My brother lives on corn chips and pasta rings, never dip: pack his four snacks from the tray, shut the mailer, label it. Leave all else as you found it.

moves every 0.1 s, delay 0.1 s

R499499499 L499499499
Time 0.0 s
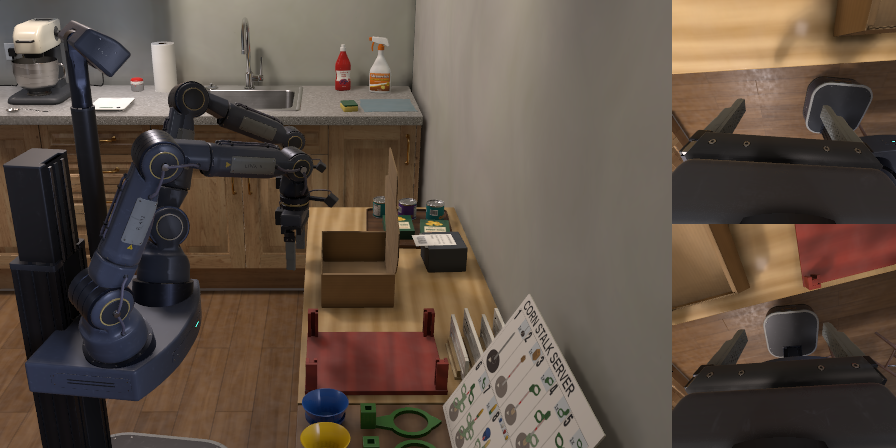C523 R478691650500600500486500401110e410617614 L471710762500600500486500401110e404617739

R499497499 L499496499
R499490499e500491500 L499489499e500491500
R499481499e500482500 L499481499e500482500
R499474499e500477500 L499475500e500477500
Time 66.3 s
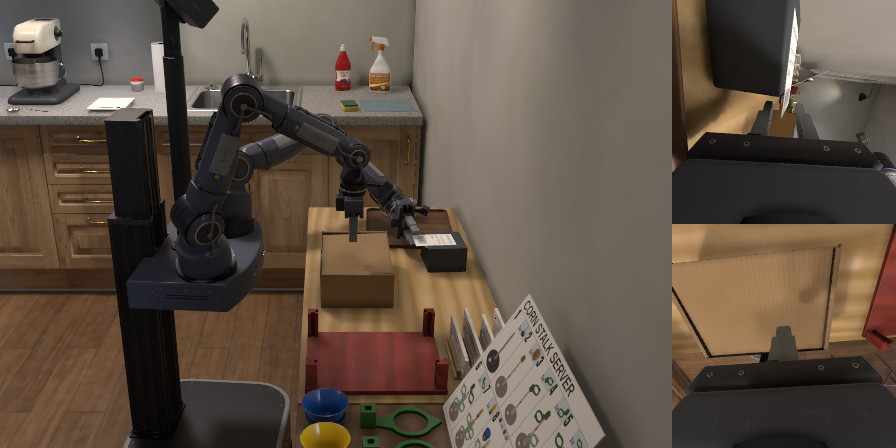C523 R513698692500600500500500400000e447600675 L560716737524518404504402483032e491663829

hold
hold
hold
L499501500500500500500
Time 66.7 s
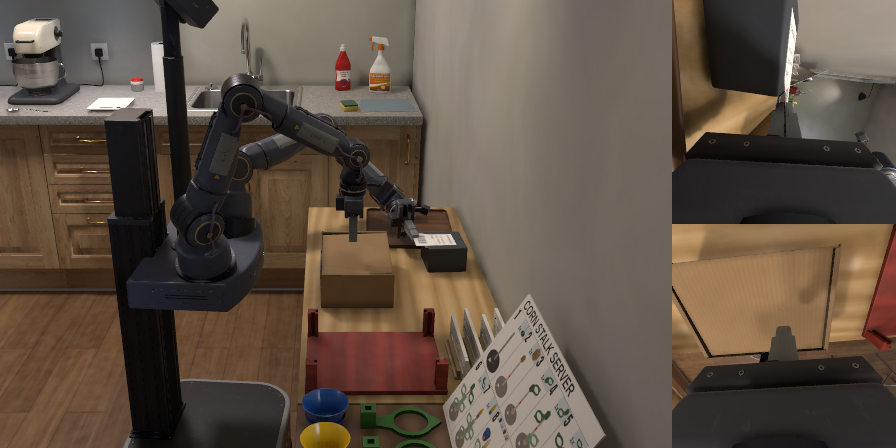C523 R513698692500600500500500400000e447600675 L560716737524517404504401483000e491663829

hold
hold
L500493500500500509500
L501483500500500516500
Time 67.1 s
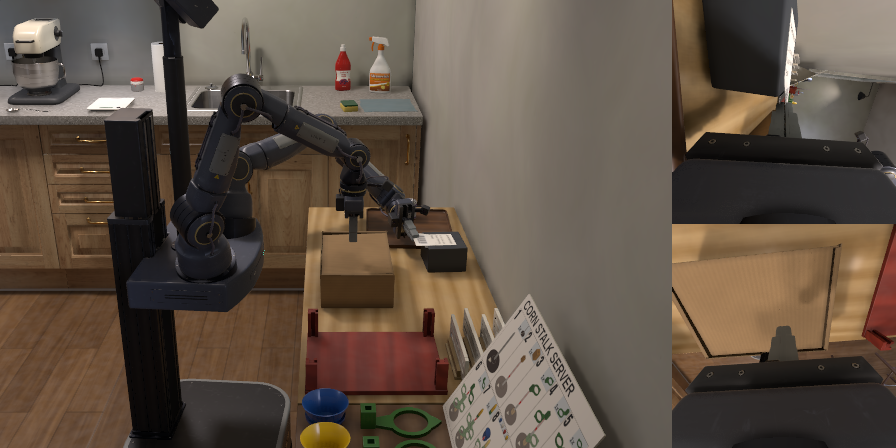C523 R513698692500600500500500400000e447600675 L560716737524517404503401484000e491663829

R499499499 L501471500500500513500
L498464499499500508500
L491458498499500502500
L484457496500501497500
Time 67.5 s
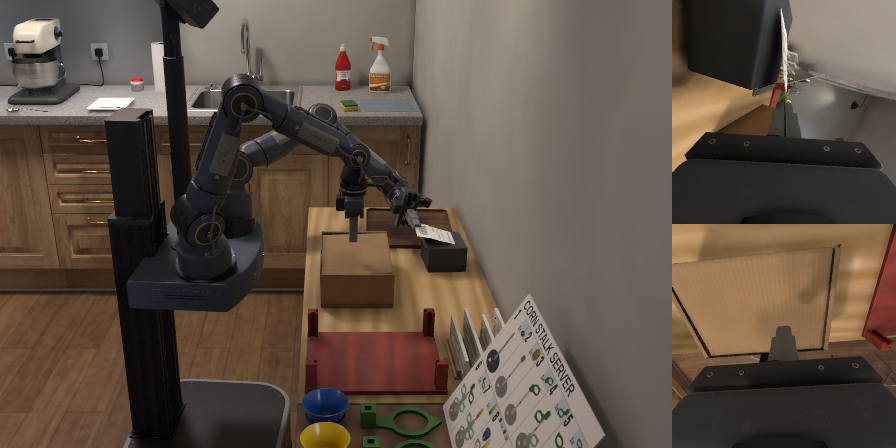C523 R513698691500600500500500400000e447600675 L560706737520520404521403484000e490653826

L470467492500501496500
L457480487499501496500
L448491484498502496500
L446497483498502497500
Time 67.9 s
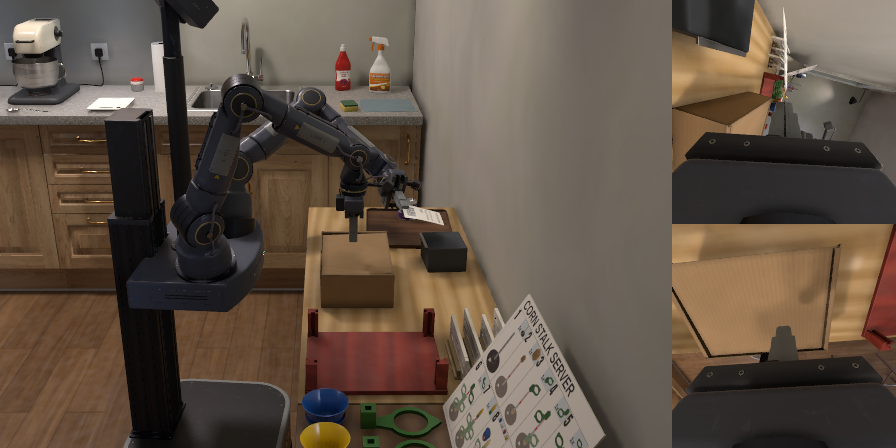C523 R513698691500600500500500400000e447600675 L548692734520519404517403485000e481641830

L445500483499502498500
R500500502 L445500483499503498500
R503501511 L445500483498503497500e490508515
R508502522 L448503484e493517516
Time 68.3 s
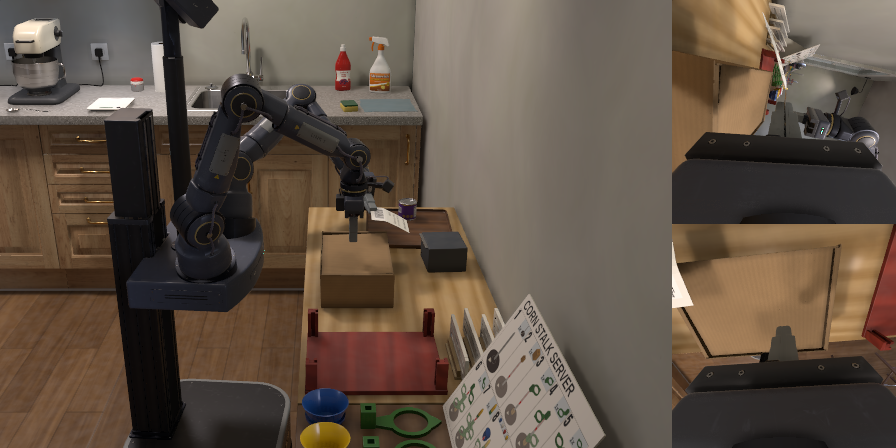C523 R513698692500600500500500400000e447600675 L525692727518516403512402486000e474641837

R511504531 L457514488499502499500e499529516
R512505535 L468524492499502501500e504538515
R513505537 L481528495499501502500e507537510
R512504536 L489528497500500503500e508529503
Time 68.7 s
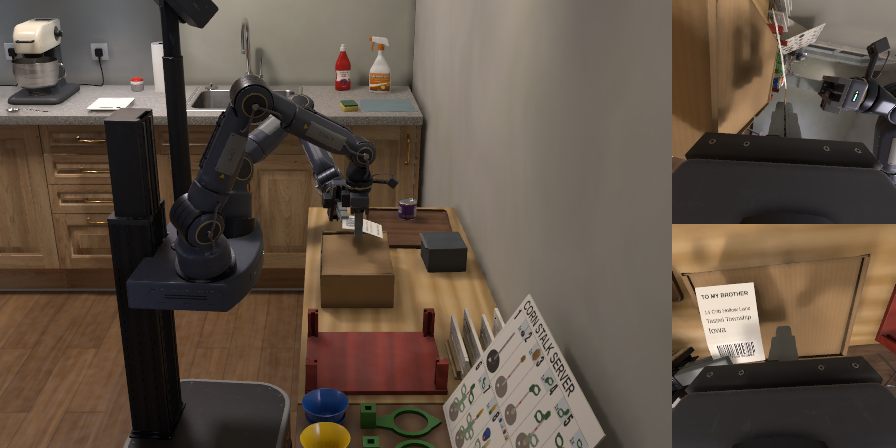C523 R518699703500600500500500400000e453603682 L507697722516514402511401488000e473653844

R510504531 L494523499e506520501
R508503524 L495517500e503514502
R504501514 L497510500500500501500e502508500
Le501502500
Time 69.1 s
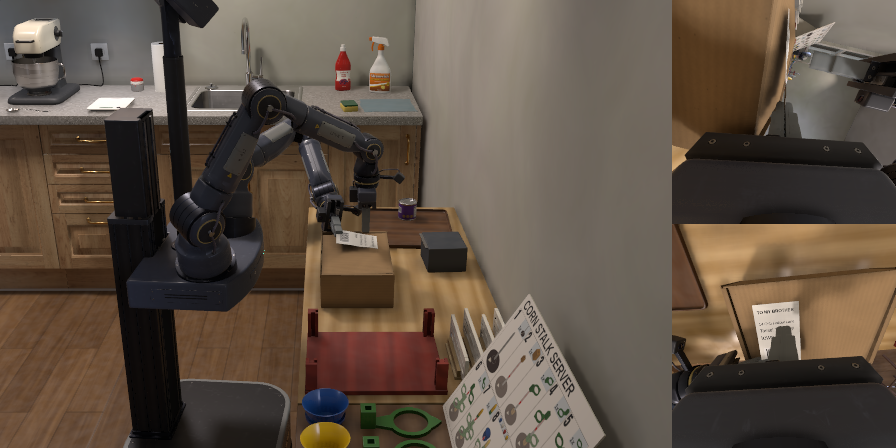C523 R523701717500600500500500400000e459606691 L504707722516514402513402488000e475663846

R499499499 L499499498
hold
R499502499
R500510499
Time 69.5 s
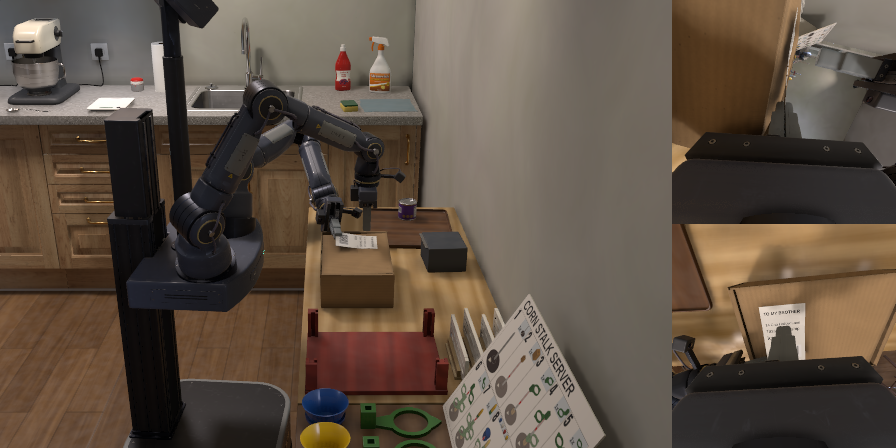C523 R523701718500600500500500400000e459607691 L504708722516514402514402488000e475664846

R501518499
R501519499
R500516499
R499513499
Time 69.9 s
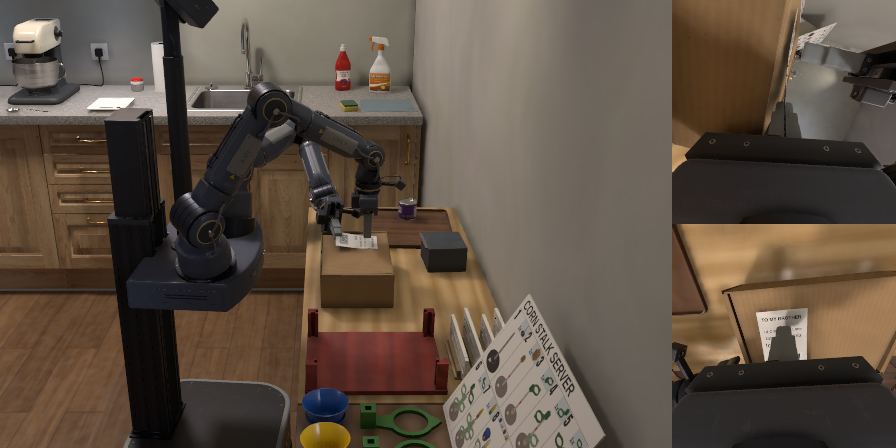C523 R524708718500600500500500400000e462609692 L504708722516514402514402488000e475664846

R499510499
R499506499
hold
hold
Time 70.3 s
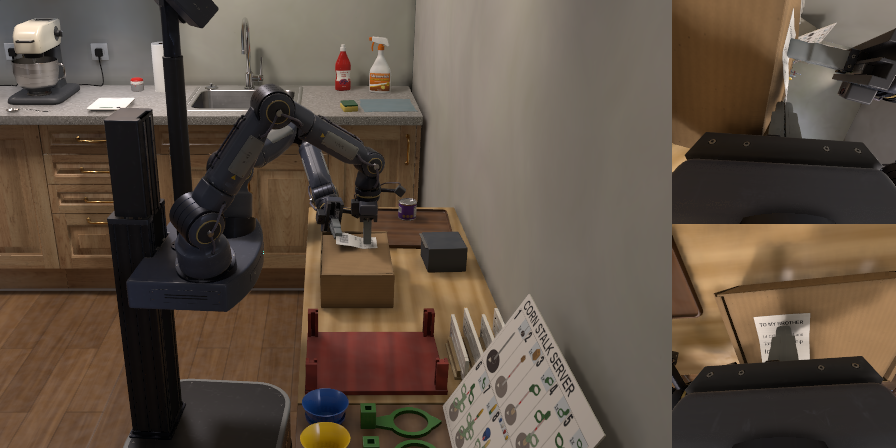C523 R524711718500600500500500400000e463610693 L504708722516514402514402488000e475664846

L499498499500500500513
R499502499 L499497499
hold
hold
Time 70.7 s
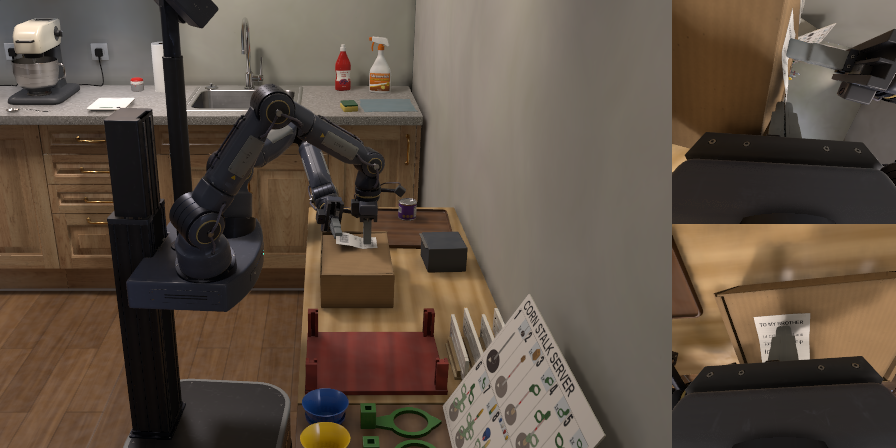C523 R524711718500600500500500400000e463610693 L504708722516514402514402488000e475664846

hold
L498499500
L491498502
L482497503501500500500
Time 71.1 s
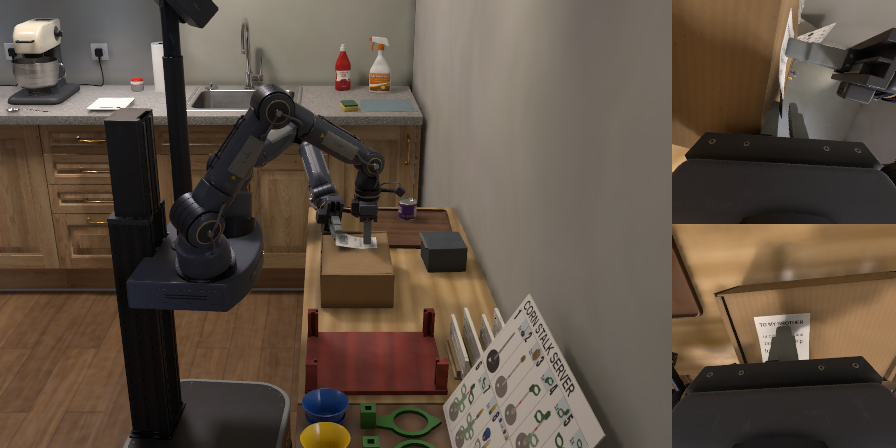C523 R524711718500600500500500400000e463610693 L504707722516514402514402488013e475664846

L477497500503498500500
L475499496506496500500
L477499493508495499500e477587515
L482499492509495499500e484591500
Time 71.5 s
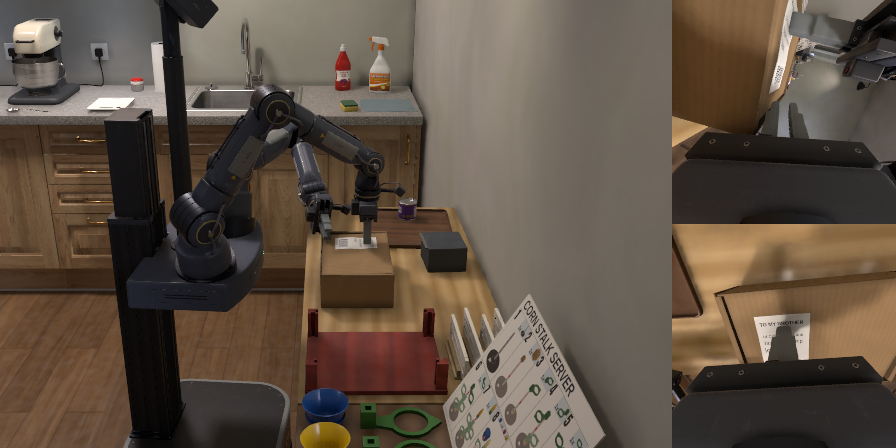C523 R524711718500600500500500400000e463610693 L496707722519518403515402485013e469674852

L488500492509494499500
L489505491510493499500
L492514492512491499500
R495502499 L496521495513491499500
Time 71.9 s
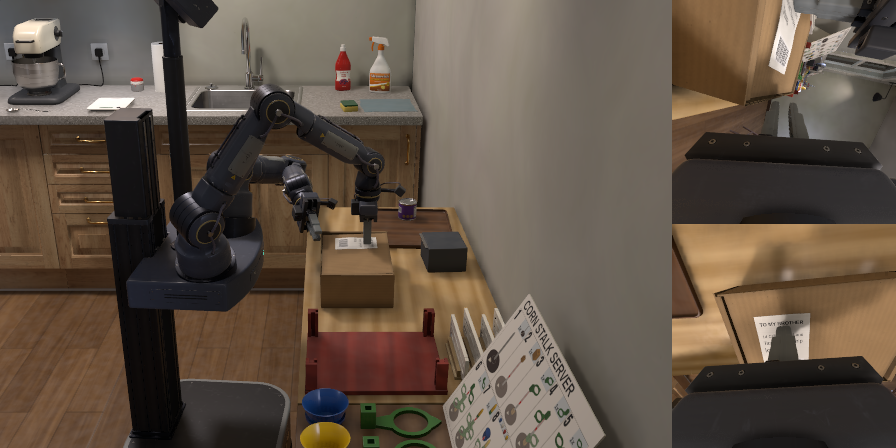C523 R524711718500600500500500400000e463610693 L489707719527530409515405473013e466705848

R484503499 L501524498510493499500e509520483
R472503499 L504520500506496499500e500515492
R465504499 L502512500
R467504499
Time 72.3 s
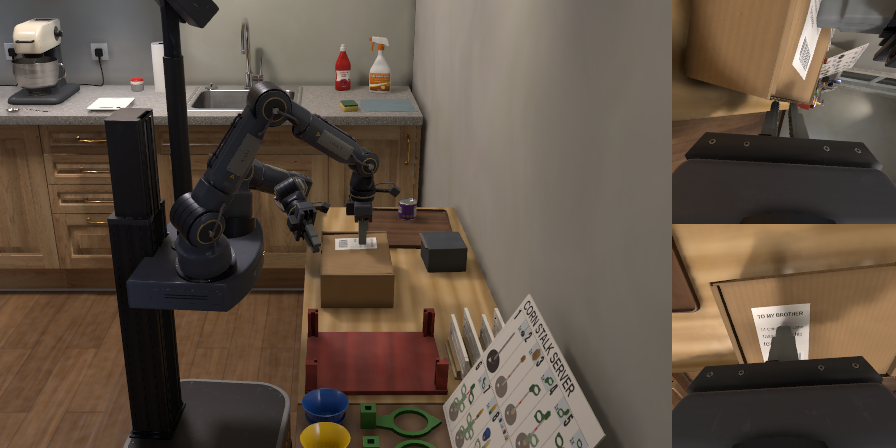C523 R519712718501600500500500400000e460607692 L489716718536541416517409462013e469715841

R467504499
R474500500
R490493502
R510487504
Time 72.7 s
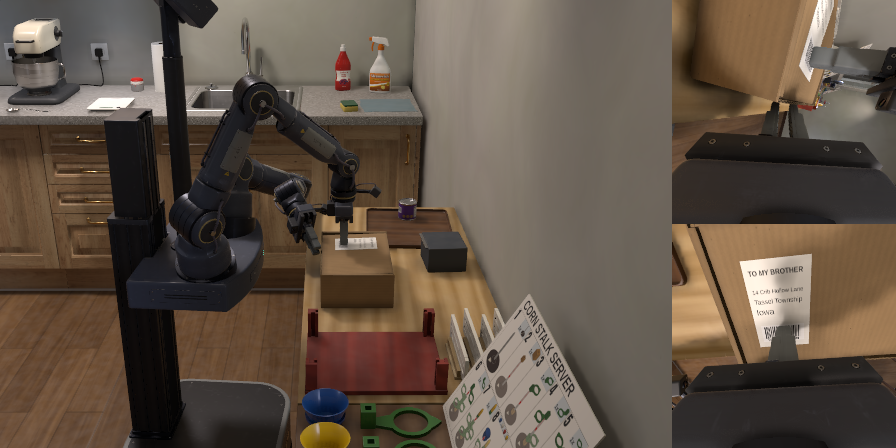C523 R507712718501600500500500400000e453603690 L490717718537542417517409461013e469716841

R528489508
R538495511
R541498512
R534501509
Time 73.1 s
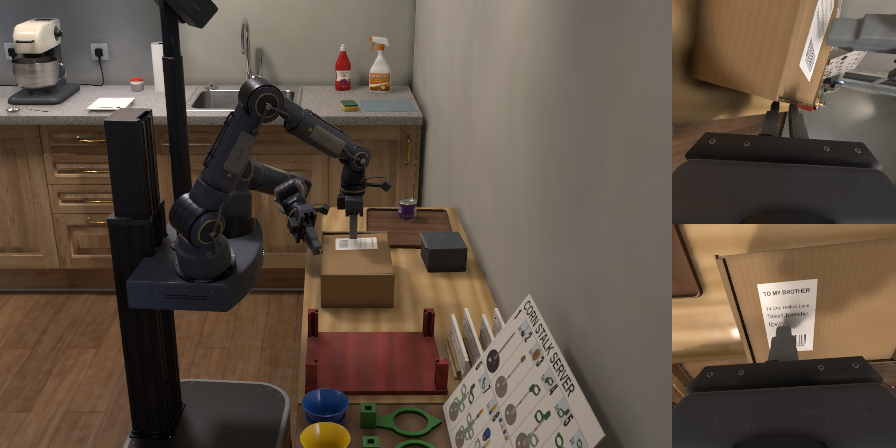C523 R517708722500600500500500400000e458606693 L490717718537542417517409461013e469716841

R521509505
R505512502
R488508501
R476503500
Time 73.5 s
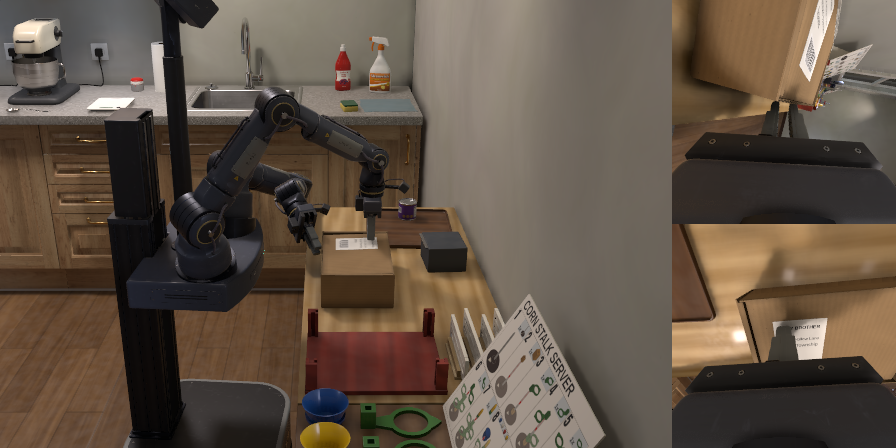C523 R527711724500600500500500400000e465612697 L490717718537542417517409461013e469716841

R470503499e485490500
R471503499
R470503499
R470503499
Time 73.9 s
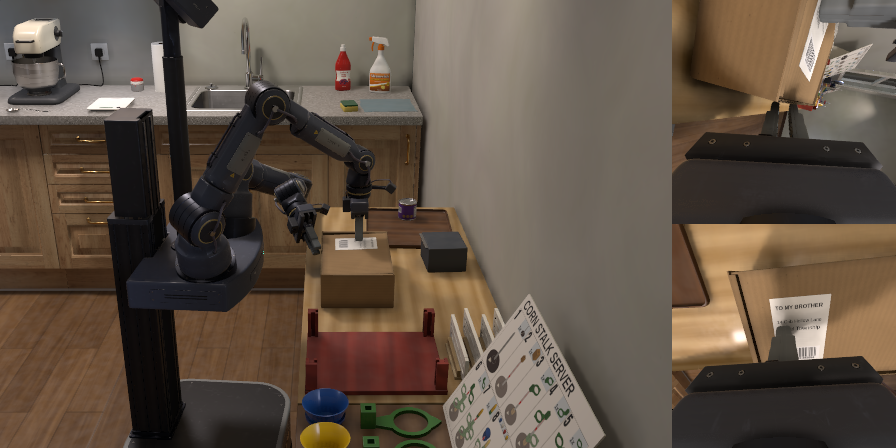C523 R517712725502600500500500400000e459608696 L490717718536542417517409461013e469716841

R472503499
R478500498
R492492495
R512487490
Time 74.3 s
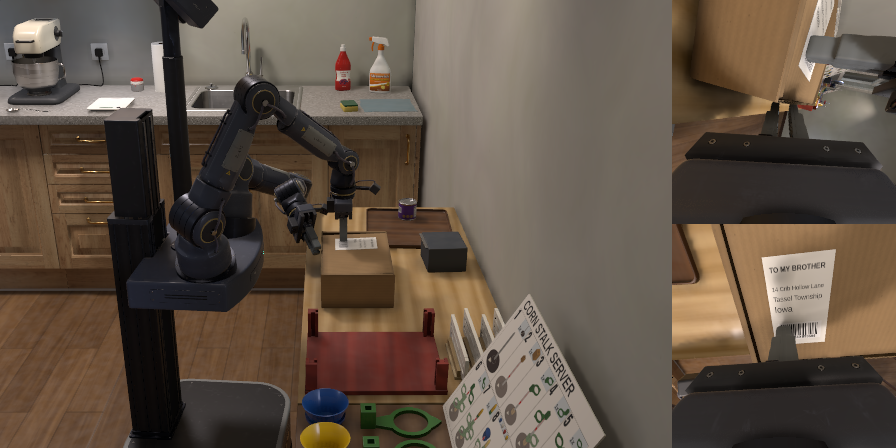C523 R507712724501600500500500400000e453604695 L490717718537542417517409461013e469716841

R529490483
R538495478
R539498476
R534501479
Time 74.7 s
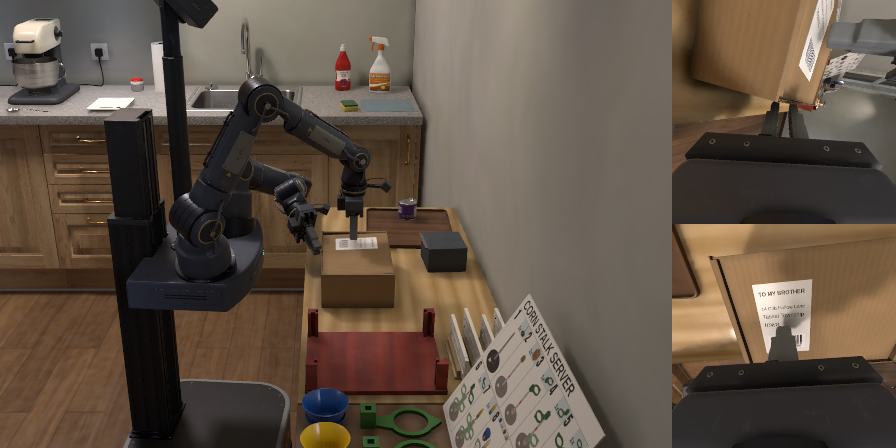C523 R517708718500600500500500400000e457606692 L490717718537542417517409461013e469716841

R521509487
R505512494
R488508497
R476503499
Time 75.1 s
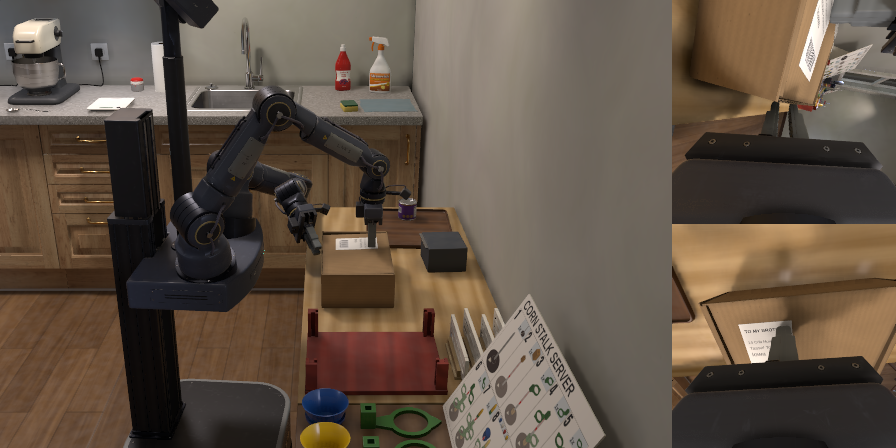C523 R527711712500600500500500400000e464610690 L490717718537542417517409461013e469716841

R470503499
R469504499
R470503500
R469503500
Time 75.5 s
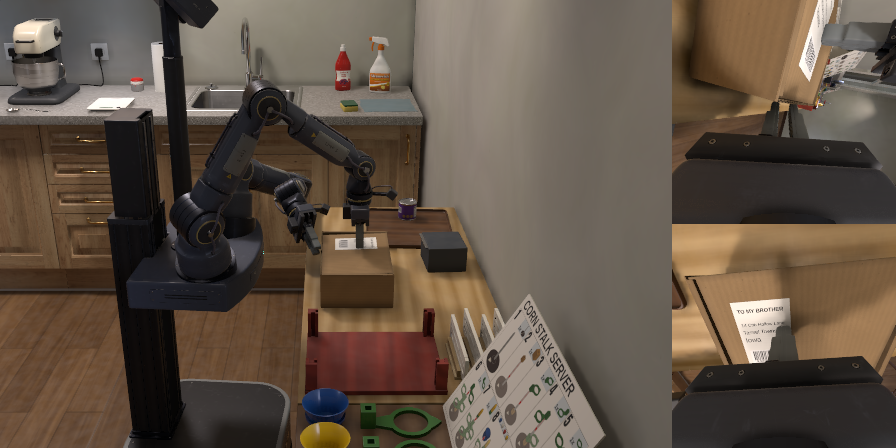C523 R517712712502600500500500400000e458606689 L490717718536542417517409461013e469715841

R471503499
R475503499
R484503499
hold
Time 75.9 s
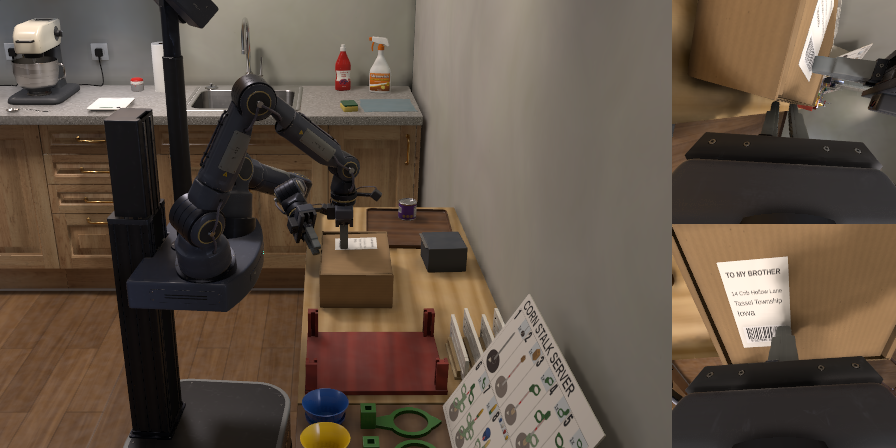C523 R507712712501600500500500400000e452602687 L490717718536542417517409461013e469716841

hold
R497490500 L499490503
R497476498500500501540 L497479506500499500540
R497465490500500500540 L495468510500499500540e508471509
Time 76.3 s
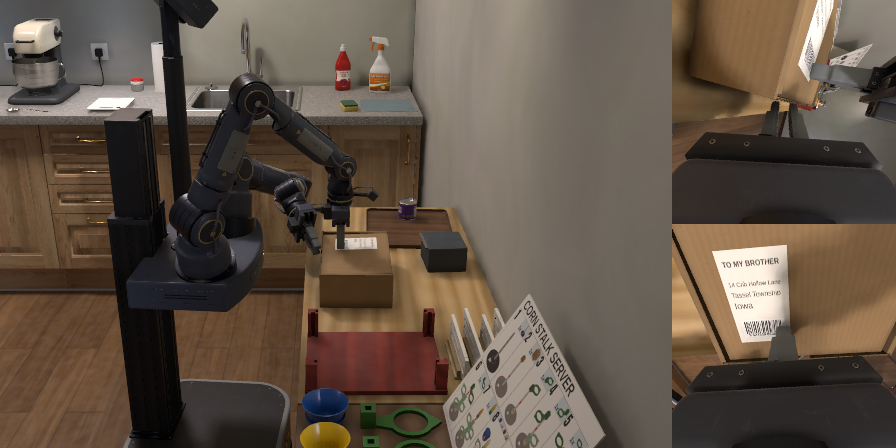C523 R505711712500600500500500400000e451602686 L490716718537542417517409461013e470714841

R494464478500500500540 L495464513500500500540e503463515
R491471467500500500540 L497463516500500500540e496457518
R489478459500500500540 L500463518500500500540e487455523
R488482457500500500540 L501464519500500500540e479457524
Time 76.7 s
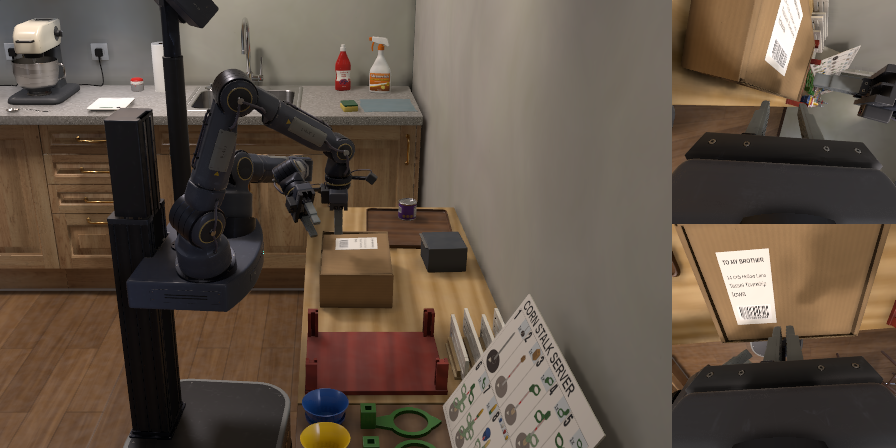C523 R503697704501600500500500400013e441598677 L488702724537542417517409461047e471699847

R488482456500500501540 L502464520500500500540e474463522
R489483457500500501540 L502465519500500500534e475473517
R490484459500500500540 L502466517
R490486465499500500539 L500471514499501499500
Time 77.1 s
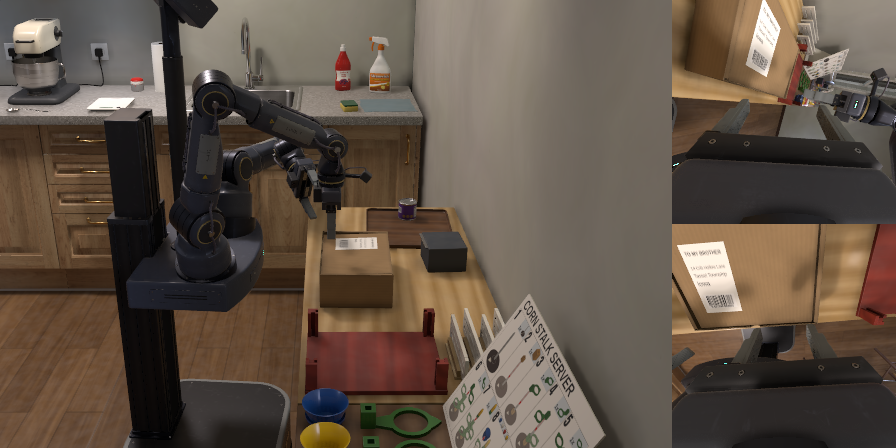C523 R499690686500600501500501400071e431597665 L489687733537543418518410461105e461682856

R492489473 L500478511
R495494485 L500488507
hold
R499500500500500500500 L499500499500500500500
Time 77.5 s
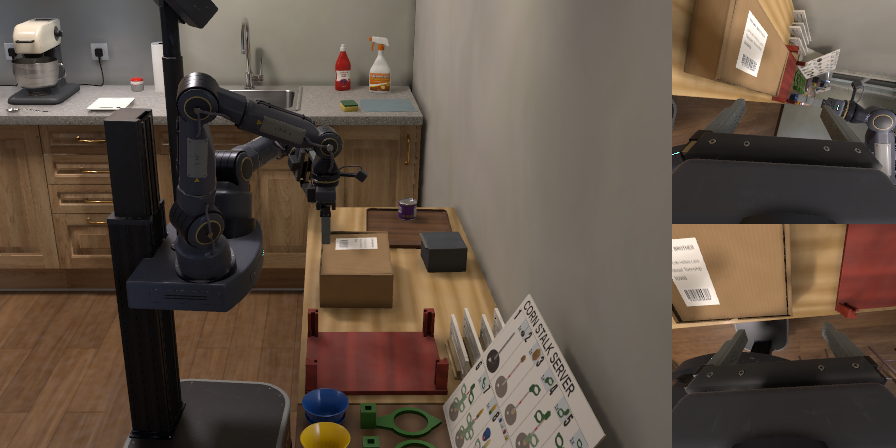C523 R496685674500600500500500400110e425597659 L490677738537542417517409461110e456679859

hold
hold
hold
hold
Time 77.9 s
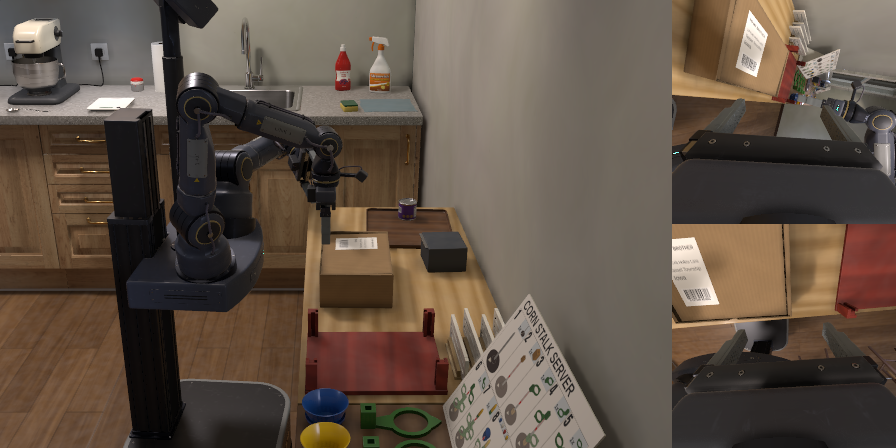C523 R496685674500600500500500400110e425597659 L490677738537542417517409461110e456679858

R499499500 L499499500
hold
hold
hold
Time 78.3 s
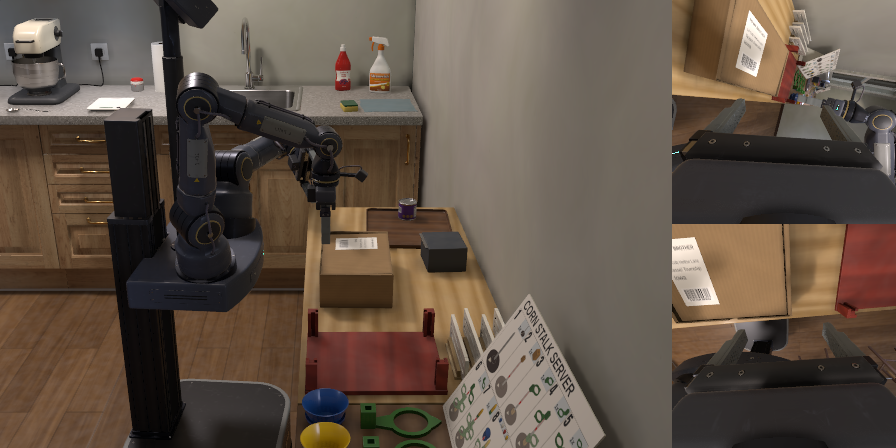C523 R496685674500600500500500400110e425597659 L490677738537542417517409461110e456679859

hold
hold
hold
hold
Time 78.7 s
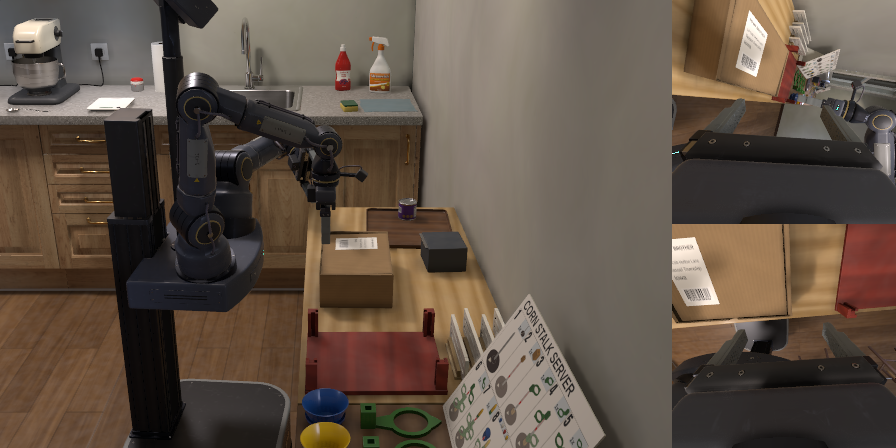C523 R496685674500600500500500400110e425597659 L490677738537542417517409461110e456679859

done
